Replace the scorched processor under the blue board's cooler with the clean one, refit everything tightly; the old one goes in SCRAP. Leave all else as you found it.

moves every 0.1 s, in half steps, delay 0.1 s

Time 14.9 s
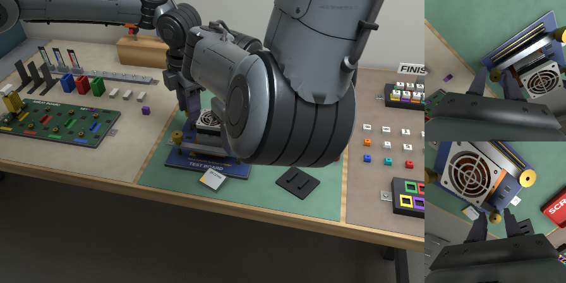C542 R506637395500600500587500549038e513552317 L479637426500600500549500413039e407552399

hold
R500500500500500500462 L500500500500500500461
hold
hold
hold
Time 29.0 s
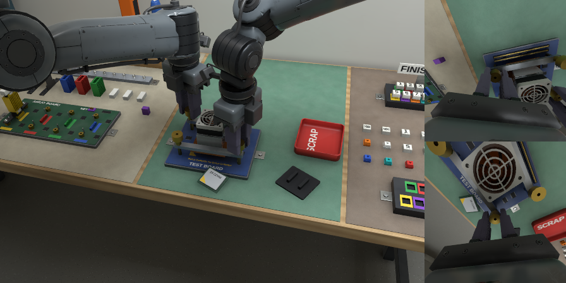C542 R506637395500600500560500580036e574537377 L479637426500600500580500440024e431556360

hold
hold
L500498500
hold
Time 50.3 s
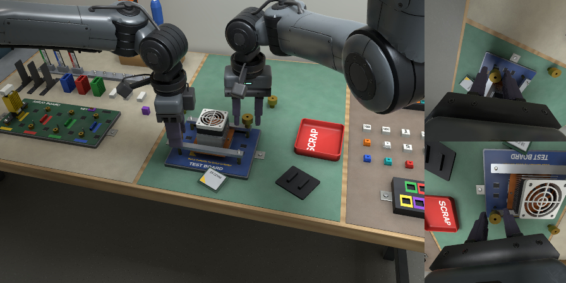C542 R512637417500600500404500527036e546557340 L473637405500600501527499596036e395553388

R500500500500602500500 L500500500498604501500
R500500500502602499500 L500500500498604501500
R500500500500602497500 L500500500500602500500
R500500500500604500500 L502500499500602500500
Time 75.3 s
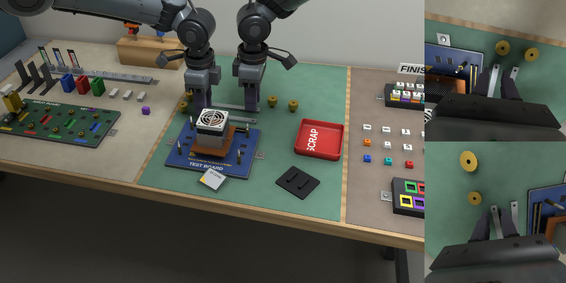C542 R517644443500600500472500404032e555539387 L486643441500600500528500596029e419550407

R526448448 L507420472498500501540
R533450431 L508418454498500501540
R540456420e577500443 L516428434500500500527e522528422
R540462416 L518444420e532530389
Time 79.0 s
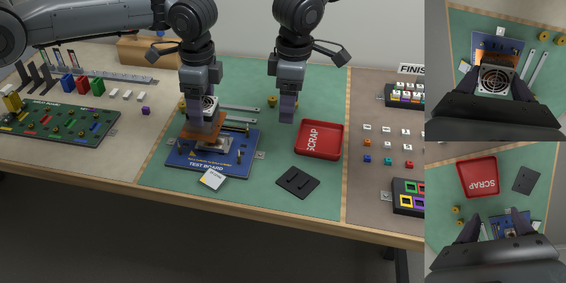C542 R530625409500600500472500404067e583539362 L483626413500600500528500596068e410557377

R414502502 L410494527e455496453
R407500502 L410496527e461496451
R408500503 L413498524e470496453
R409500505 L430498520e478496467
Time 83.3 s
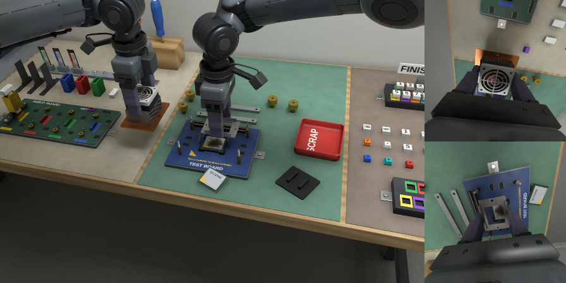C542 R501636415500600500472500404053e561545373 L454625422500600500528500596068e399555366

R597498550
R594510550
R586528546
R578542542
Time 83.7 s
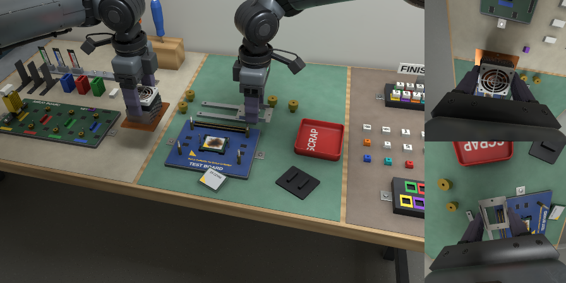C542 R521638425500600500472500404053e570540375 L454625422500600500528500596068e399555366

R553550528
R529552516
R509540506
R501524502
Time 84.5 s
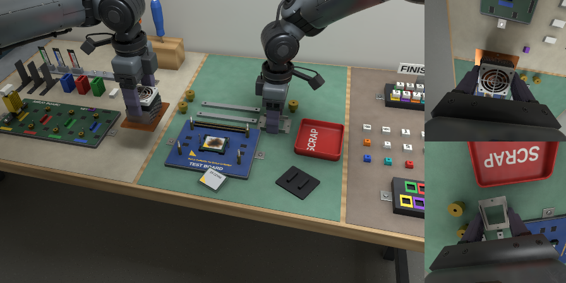C542 R529651429500600500472500404057e567541377 L454625422500600500528500596068e399555366

hold
hold
R498500501
hold
hold
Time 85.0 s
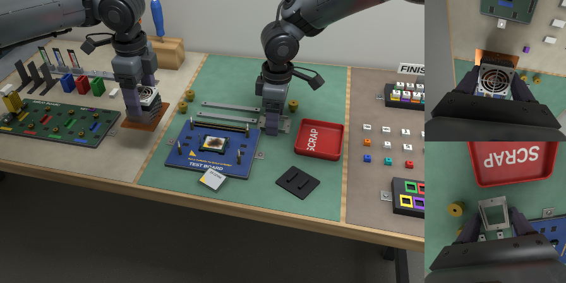C542 R529651429500600500472500404067e567541377 L454625422500600500528500596068e399555366

hold
R500496500
R500492500
R500488500
R500482500500500500495
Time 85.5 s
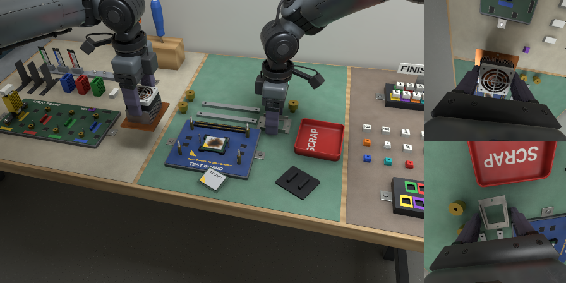C542 R529649429500600500472500404067e568540377 L454625422500600500528500596068e399555366

R497468500
R489456496e522490499
R472452486500500500495
R453454477
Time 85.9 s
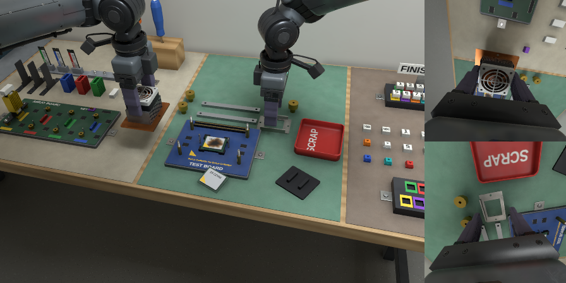C542 R526640428500600500472500404058e571539376 L454625422500600500528500596068e399556366

R435468466498500501495
R421482461
R416498458500500500495
R416512458
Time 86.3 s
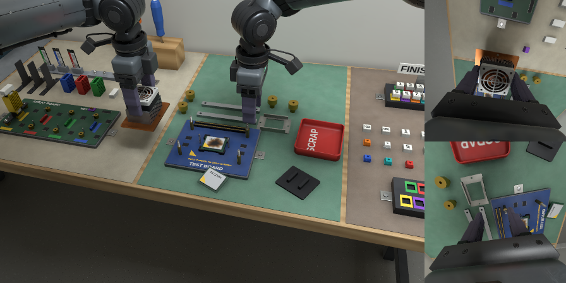C542 R510636420500600500472500404048e566543374 L454625422500600500528500596068e399556366

R420522460500500500496
R427530462
R446534470
R464534482
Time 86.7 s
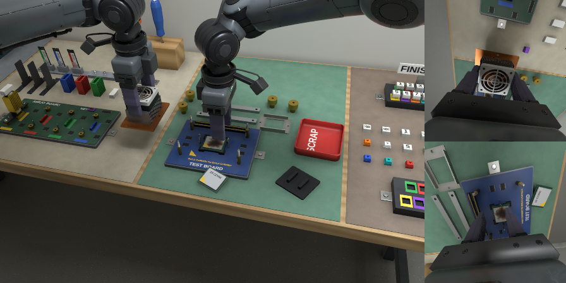C542 R495642411500600500472500404044e556547372 L454625422500600500528500596068e399556366

R484528492
R496520498
R501512502
R501508502
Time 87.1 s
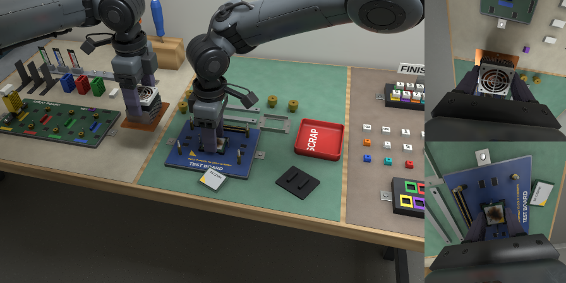C542 R493647410500600500472500404044e554547373 L454625422500600500528500596068e399556366

hold
hold
R500500500500500500495
hold
hold
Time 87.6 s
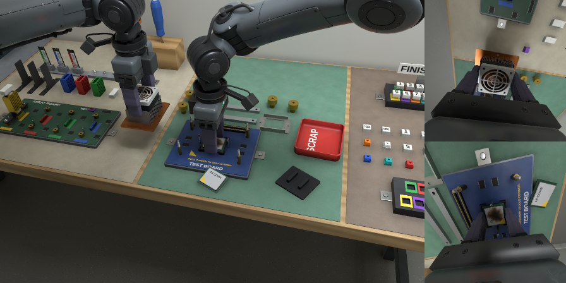C542 R493647410500600500472500404043e554547373 L454625422500600500528500596068e399556366

hold
R500500500500500500495
hold
hold
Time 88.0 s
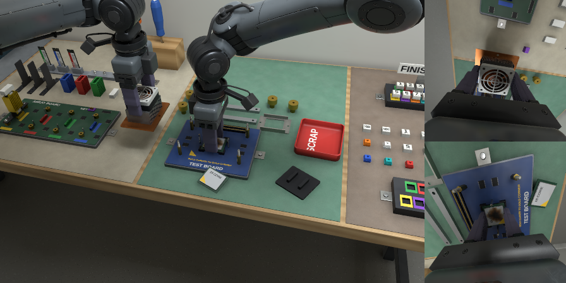C542 R493647410500600500472500404038e554547372 L454625422500600500528500596068e399556366

hold
R500492500500500500495
R500482500
R500466500
R506454501500502500500
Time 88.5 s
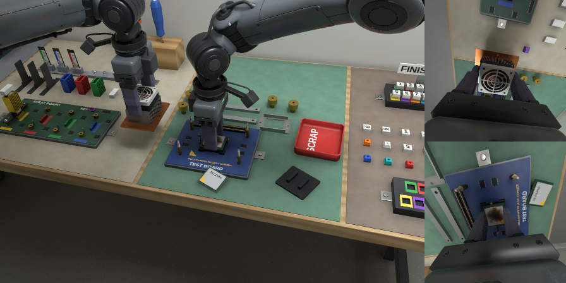C542 R493643410500600500472500404037e555547372 L454625422500600500528500596068e399556366

R524454502500506500500
R550464503500508500500
R577478503499506498500
R596492501499506498500e568480484
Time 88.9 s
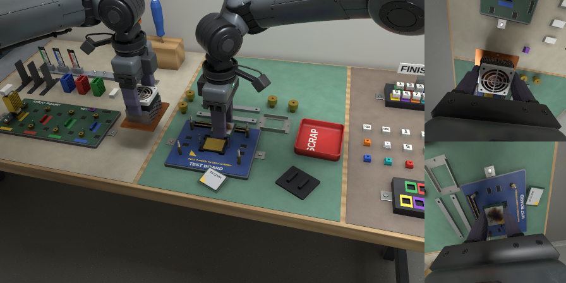C542 R503635411500600500468500405037e564546368 L454625422500600500528500596068e399556366

R604500503500506500500
R605500504500508500500
R604500503498508501500
R604500503500506500500
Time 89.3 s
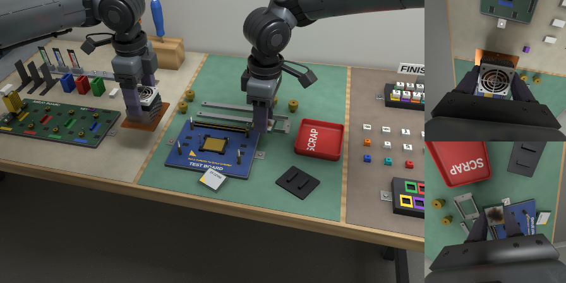C542 R526635411500600500463500407037e579541363 L454625422500600500528500596068e399556366

R605500504500506500500
R601500502500508500500
R587508503500508500500
R566518501500506500500
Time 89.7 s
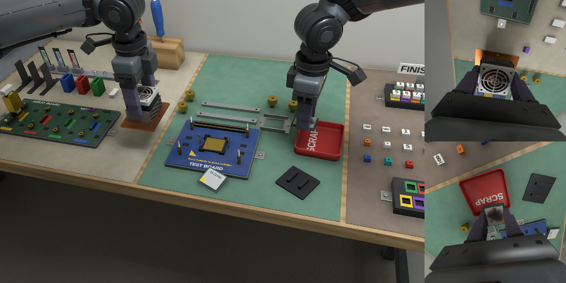C542 R548636412500600500458500409037e590535358 L454625422500600500528500596068e399556366

R538530501500504500500
R516536501502504499500
R503524500
R500508500
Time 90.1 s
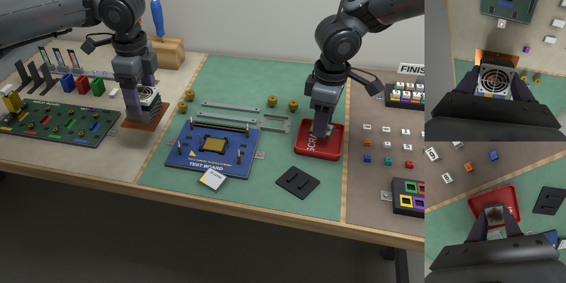C542 R553642412500600500455500411037e590535357 L454625422500600500528500596068e399556366

hold
R498500501
R497500500
hold
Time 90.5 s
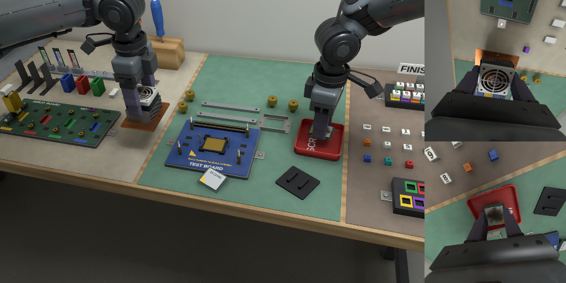C542 R553642412500600500455500411037e589535357 L454625422500600500528500596068e399556366

R500502500
R500518500
R500534500
R499532498
R500520500
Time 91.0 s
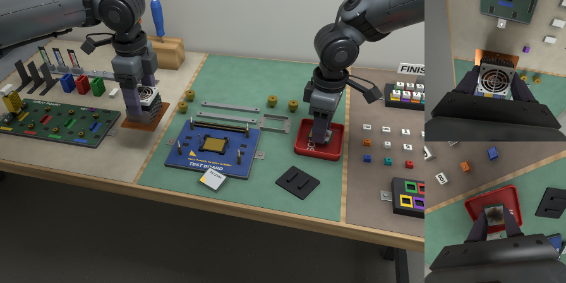C542 R553647411500600500455500411037e587537357 L454625422500600500528500596068e399556366

R501512502
R500508500500500500510
R500504500498500501509
hold
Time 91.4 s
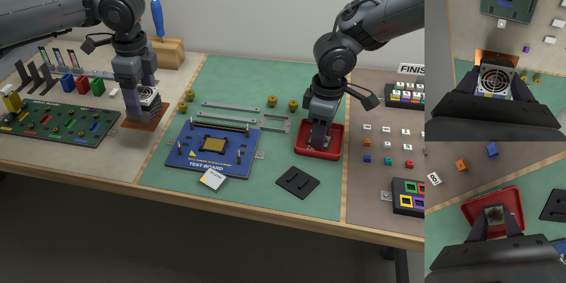C542 R553650411500600500455500411037e586538358 L454625422500600500528500596068e399556366

hold
hold
hold
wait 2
R500492500
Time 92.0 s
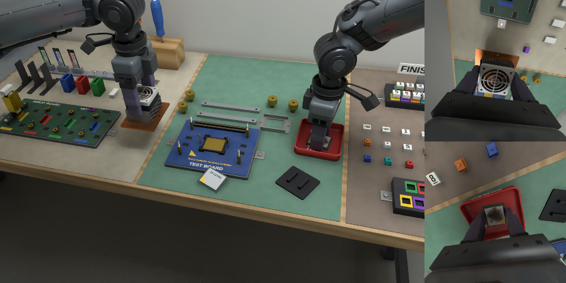C542 R553650412500600499455499411046e586538358 L454625422500600500528500596068e399556366

R499484498502500499497
R489472496502502499500
R474464489503504500500
R452464479504506499500
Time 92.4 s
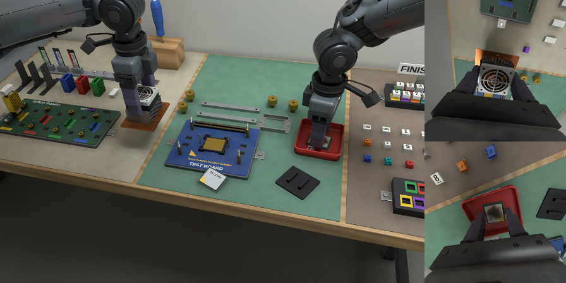C542 R551645411500600501454501411046e588536356 L454625422500600500528500596068e399556366

R432470466506506498500
R417476462509506498500e493510480
R416482460508506497500
R414486462506508498500
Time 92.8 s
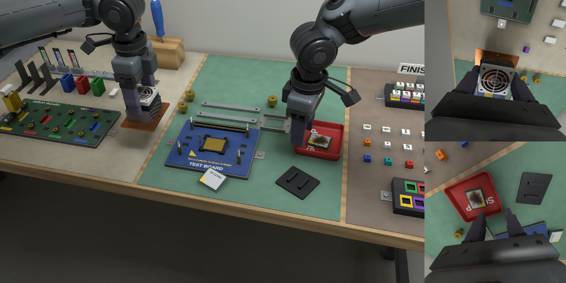C542 R536639404502600506450506414043e587539351 L454625422500600500528500596068e399555366

R413492460507508500500
R413496460509506498500
R413498460509506498500
R414500462507506500500
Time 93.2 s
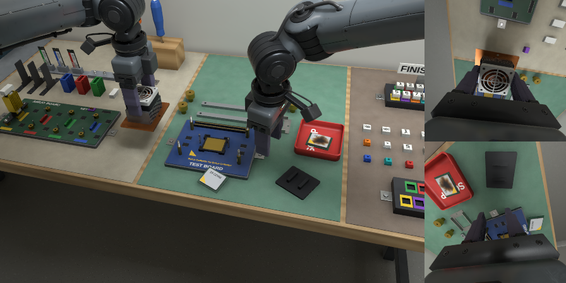C542 R517637395504599512446512417043e580544348 L454625422500600500528500596068e399556366

R414504462507506500500
R415508463507506500500
R422512466507508500500
R443516477507506500500
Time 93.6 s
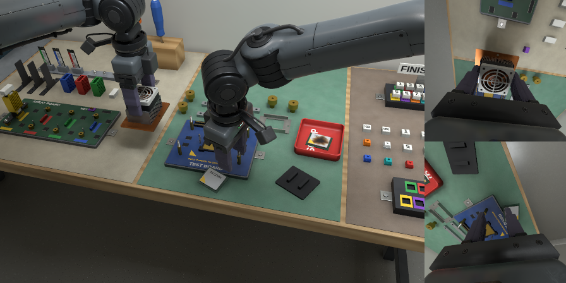C542 R498638386505598517442516420043e571548351 L454625422500600500528500596068e399555366

R463520487
R484514495503502500500
R494506499
R501502502500500500500
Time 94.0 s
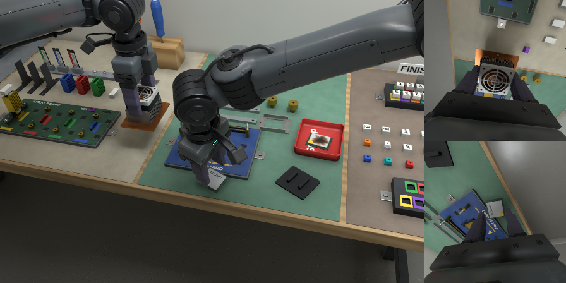C542 R491642383506598520440519423043e567549355 L454625422500600500528500596068e399555366

hold
hold
hold
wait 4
R502518503496500501500
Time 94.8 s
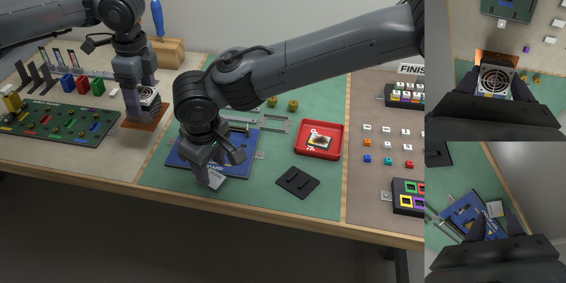C542 R491642384506598520440519423043e567549355 L454625422500600500528500596068e399555366

R502534506494500502500e487506502
R502532506
R500520507
R500512503
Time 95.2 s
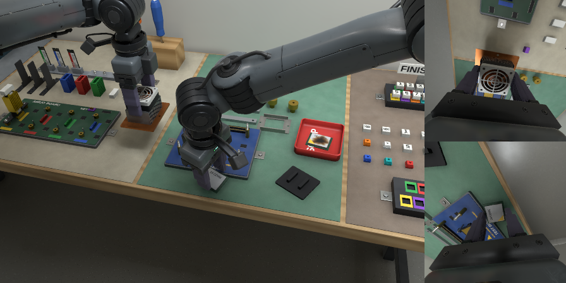C542 R492648385505598517439516422043e565550356 L454625422500600500528500596068e400556366

R500508500
R501504502
hold
hold
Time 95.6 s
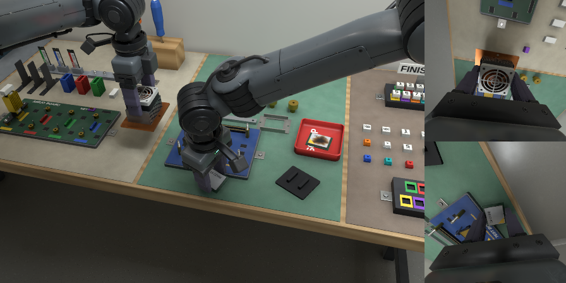C542 R492649385505598517440516422043e565550356 L454625422500600500528500596068e400556366

R500500500500500500495
hold
hold
hold
R500500500500500500495
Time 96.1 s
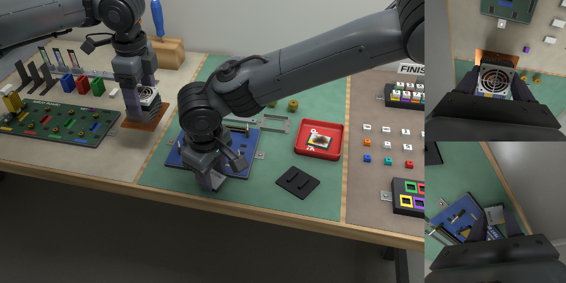C542 R492649385505598517440516422038e565550356 L454625422500600500528500596068e400556366

hold
R500500500500500500495
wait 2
R500492500
R500484503
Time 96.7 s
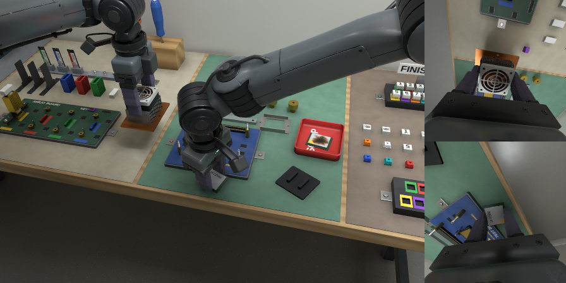C542 R492649385505598517440516422037e565550356 L454625422500600500528500596068e400556366

R500474513497494500500
R500466527494488499500
R501460549492484499500
R502460566490480500500
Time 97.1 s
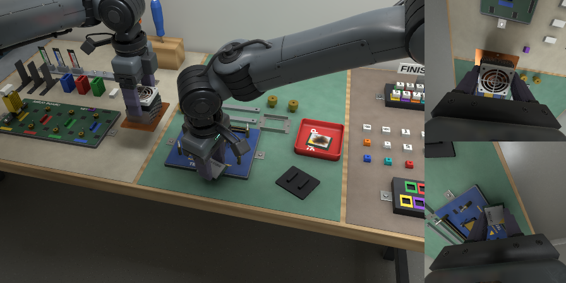C542 R492642391504599513446514417037e565551354 L454625422500600500528500596068e400556366

R503468578488476501500
R504482576487476500500
R503502565488476501500e459498545
R500522547488476501500
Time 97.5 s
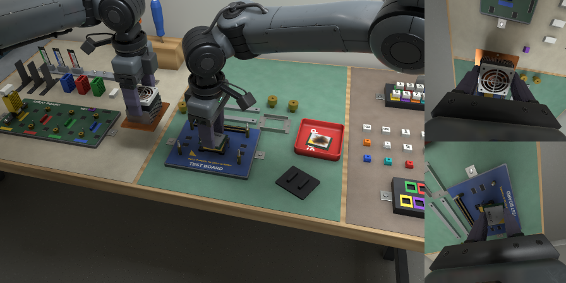C542 R492638406501600505462505408037e556552358 L454625422500600500528500596068e399556366

R503532530491480502500
R500536513494486502500
R501526504
R498512501
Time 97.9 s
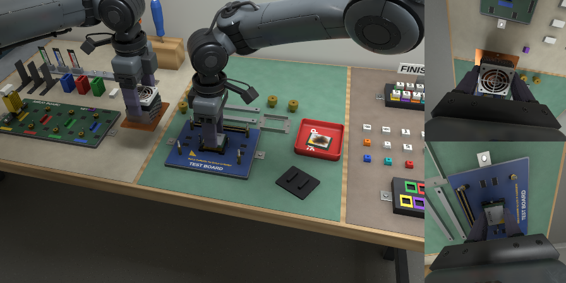C542 R493645411500600500472500404037e553551365 L454625422500600500528500596068e399555366

hold
R500500500
hold
hold
hold
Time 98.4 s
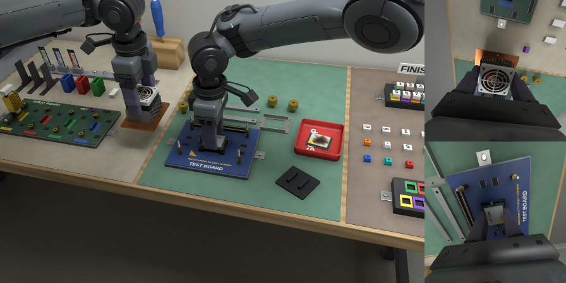C542 R493645410500600500472500404037e553551365 L454625422500600500528500596068e399555366

R500502500
R500506500
R498508501
R498508501
R500506500
